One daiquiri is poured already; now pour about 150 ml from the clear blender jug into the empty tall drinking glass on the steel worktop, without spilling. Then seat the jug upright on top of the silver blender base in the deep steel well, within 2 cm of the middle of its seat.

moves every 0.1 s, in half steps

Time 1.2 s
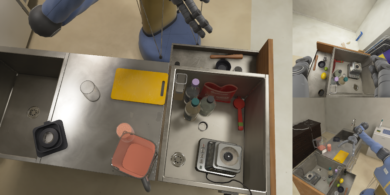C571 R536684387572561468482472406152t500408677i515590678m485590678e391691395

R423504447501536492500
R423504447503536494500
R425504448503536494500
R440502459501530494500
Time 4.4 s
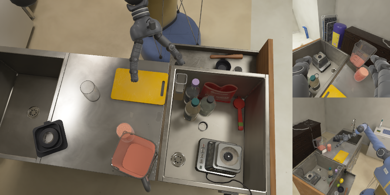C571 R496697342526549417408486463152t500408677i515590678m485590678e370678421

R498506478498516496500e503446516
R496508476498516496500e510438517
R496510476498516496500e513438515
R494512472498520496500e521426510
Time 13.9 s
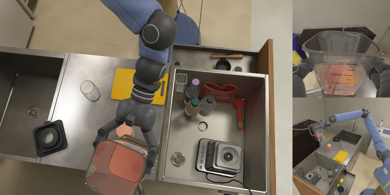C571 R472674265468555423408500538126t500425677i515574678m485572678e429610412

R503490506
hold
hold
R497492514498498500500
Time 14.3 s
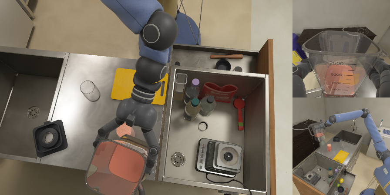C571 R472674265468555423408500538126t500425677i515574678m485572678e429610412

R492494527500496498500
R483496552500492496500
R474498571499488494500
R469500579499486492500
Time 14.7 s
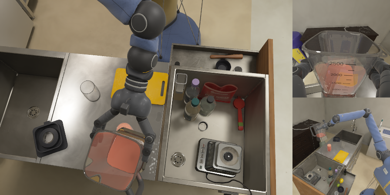C571 R469675274474555421405502533126t500425677i515574678m485572678e416612419

R473500577501486492500
R476502572501486492500e400562531
R480500566501488494500e403578521
R479502562501490494500
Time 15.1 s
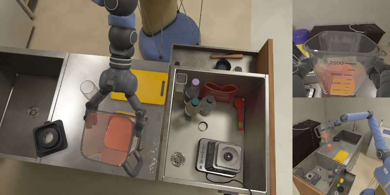C571 R463677289485557419403507523126t500425677i515574678m485572678e394624428

R479500560501490494500
R479496560499490494500e435546542
R481496562499490494500e446526553
R481498560501490494500e448530551
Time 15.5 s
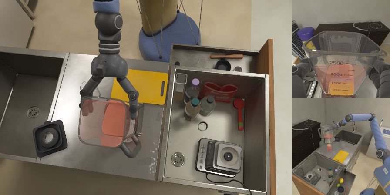C571 R459679301494558419402511515126t500425677i515574678m485572678e380633439

R479498558501490494500e444550543
R479500556501490494500e443560539
R479500554501490494500e449556541
R481498554501490494500
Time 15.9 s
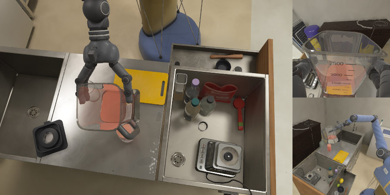C571 R454681313503559419401514507126t500425677i515574678m485572678e369642449

R481498558501490494500
R481498560499490494500
R479498560499490494500
R479498558501490494500
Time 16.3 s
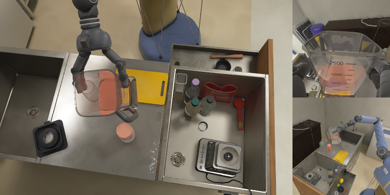C571 R450682325511559420402518499126t500425677i515574678m485572678e360651461

R477498562501490494500
R474500569501488494500
R472500571501486492500
R471500577503486492500
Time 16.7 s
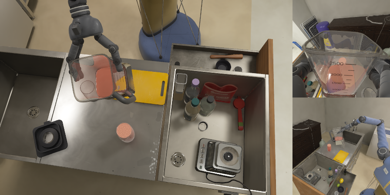C571 R445684339521559422403522491126t500425677i515574678m485572678e353660478

R469500583503486492500
R466502589501484490500
R462504594501482490500
R461504598503480490500e482582612
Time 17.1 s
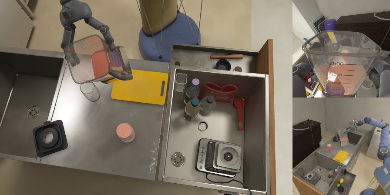C571 R438687357533558426406528480126t500425677i515574678m485572678e347672502

R459504600505480490500
R461506598505480488500
R464508592503482488500
R467512577507486485500e504578570
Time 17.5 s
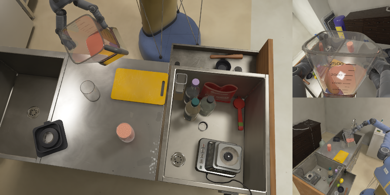C571 R430690378548557433412535467126t500425677i515574678m485572678e347689526

R474518548510490481500e496590522
R483526516516494476500e490592479
R491534485520500472500
R496538472522504472500e492596434
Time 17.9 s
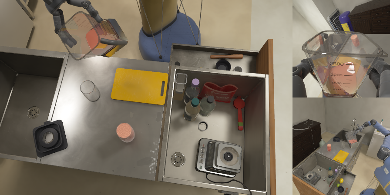C571 R426697384560554440421552468126t500425677i515575678m485573678e346706526

R496534472522504472500e494594430
R496538472520504472500e500572458
R494538478518506474500
R492538483516506476500
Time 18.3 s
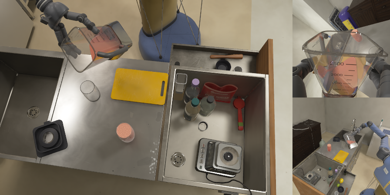C571 R424707378568549446432570478126t500426677i515575678m485573678e345722517

R491540485514504479500
R489538485512504479500
R491534487510504481500e506540497
R495526490509504485500e506536495
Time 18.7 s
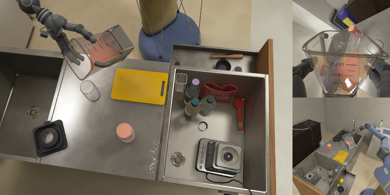C571 R422716374573544448442580487126t500426677i515575678m485573678e346730517

R497512494507502489500
R500502498503502492500
hold
R502494502502500496500t500533501i500469502m500469502
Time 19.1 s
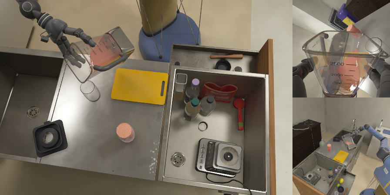C571 R422719373574543448445583489126t500426677i515575678m485574678e347733517

hold
hold
R502494502501500494500
hold
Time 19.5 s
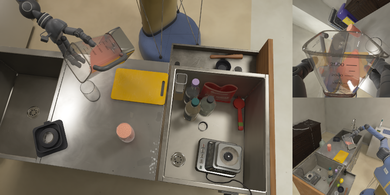C571 R422719373574543448445583489126t500426677i515576678m485574678e347733517

R504496504505498491500
R509498507507494489500
R507498505509492489500
R502494500509496489500
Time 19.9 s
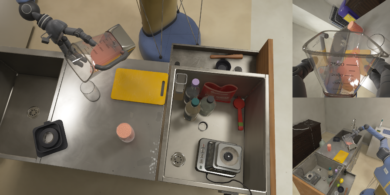C571 R422720374577542452448585491126t500427677i515576678m485574678e347733516

R500496498509500489500
R500500498509500489500
R500504498509500487500
R500504496509500487500
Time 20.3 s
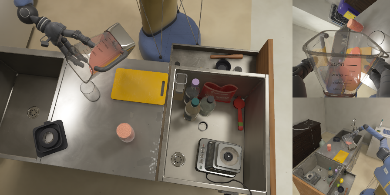C571 R422721374580540455453588496126t500427677i515576678m485574678e347733515

R496504496509500489500
R495502494509500489500
R497502494509500489500
R498502496509500489500
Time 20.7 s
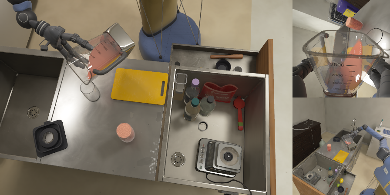C571 R421723372582538457458591501126t500427677i515576678m485574678e347734513

R498500496507500491500e501508490
R498498496505500491500
R500498498
R500498500505500493500
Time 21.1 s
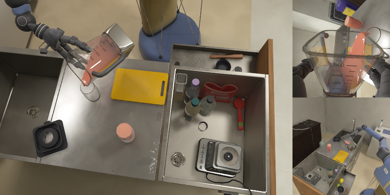C571 R420724372583537459461592504126t500427677i515576678m485574678e347734512

R500496500505500493500
R500496500505500491500
R500498498505500491500
Re501506490
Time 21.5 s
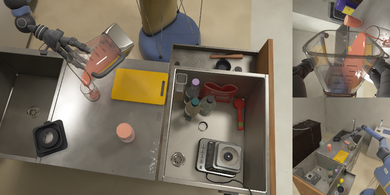C571 R420725371584537460463593507126t500427677i515576678m485574678e347735511

R500496498503500494500
R500496500505500491500
R500496500505500491500t500531500i500467502m500467501e499506488
R500494498505500491500
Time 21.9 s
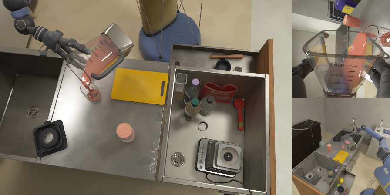C571 R419725371585536461465593509126t500427677i515576678m485574678e347735511

R502492498e499506486
R502490498503500494500e499504486
R500490500505500491500e499504488
R500492500505500491500e499504490
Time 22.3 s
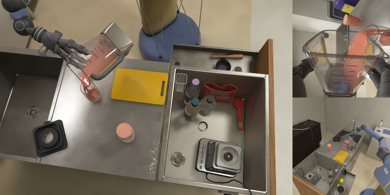C571 R419725370586535462467594511126t500427677i515576678m485574678e347735509

R500492498505500491500e501508492
R500492498e499504488
R500492498503500494500e501508490
R500492500503500494500e499504490
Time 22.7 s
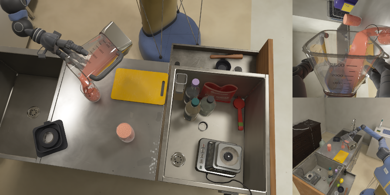C571 R418724370586534463469594514126t500427677i515576678m485574678e347735508

R500492500503500494500e501508494
Re502508496
hold
hold
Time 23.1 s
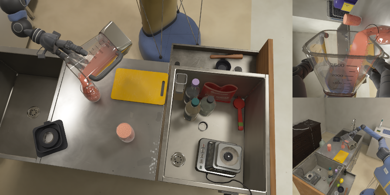C571 R418724369587533463470594515126t500427677i515576678m485574678e347735508

hold
hold
hold
hold
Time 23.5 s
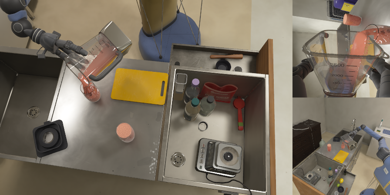C571 R418724370587533463470594515126t500427677i515576678m485574678e347735508

hold
hold
hold
hold
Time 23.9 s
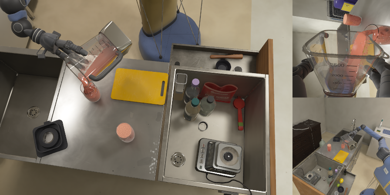C571 R418724370587533463470594515126t500427677i515576678m485574678e347735508

hold
hold
hold
hold
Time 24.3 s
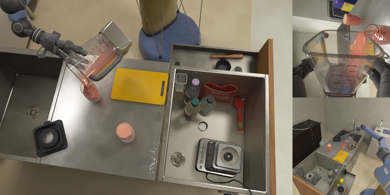C571 R418724370587533463470594515126t500427677i515576678m485574678e347735508

R504496504498500498500e500504498
R507498505494500501500e500504504
R509500507492500503500e501504508
R509500509490500505500e501504508
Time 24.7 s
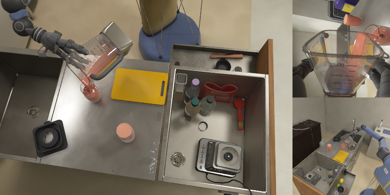C571 R419725370586534462467594511126t500427677i515576678m485574678e347735510

R509494509491502507500e501502508
R511486511489502507500e499498508
R511482511489500507500e499496508
R511480511489500507500e501502506
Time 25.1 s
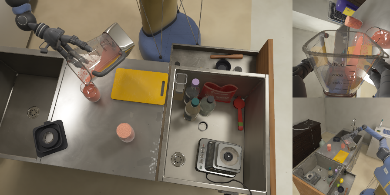C571 R421723372582538458459591503126t500427677i515576678m485574678e347734513

R511480511488500505500e501502506
R509480509488500505500e501500506
R507482507490500505500e501500506
R507482505492500503500e500500504
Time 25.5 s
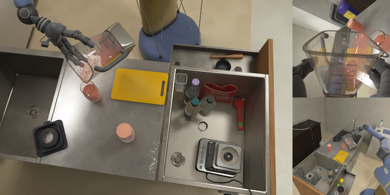C571 R422720374579541455452588495126t500427677i515576678m485574678e347733515

R504486504496500500500e500502500
Re500504496
hold
hold
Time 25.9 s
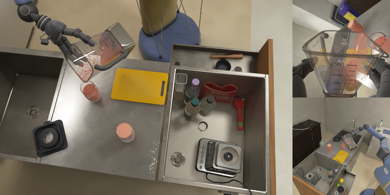C571 R422719374579541454450587493126t500427677i515576678m485574678e347732515

R504494502500500496500
hold
hold
hold
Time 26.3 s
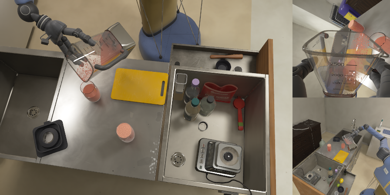C571 R422719374579541453450587492126t500427677i515576678m485574678e347732515

hold
R502494500
hold
hold
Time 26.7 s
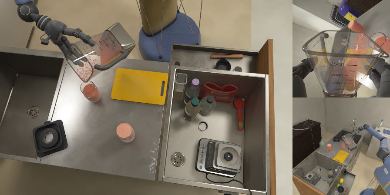C571 R422719374579541454451587492126t500427677i515576678m485574678e347732515

hold
R502490496500502500500
R501480490498502502500
R500464478497504506500e491470471
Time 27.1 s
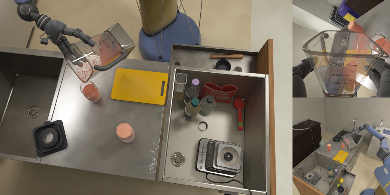C571 R422718373577542453449585492126t500427677i515576678m485574678e346731514

R499448466493506513500t500530500i500466502e490458461
R500436458492506519500e489444449
R500430452490508521500e489434445
R498426450488508521500e491432445
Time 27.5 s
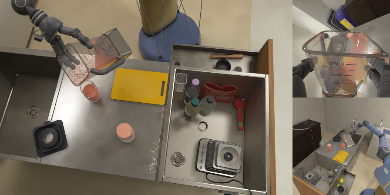C571 R421706364568550446435576489126t500426677i515575678m485573678e344717504

R498426450488508521500
R498426450488510521500
R497432448490510521500
R499442442488510523500e509442439
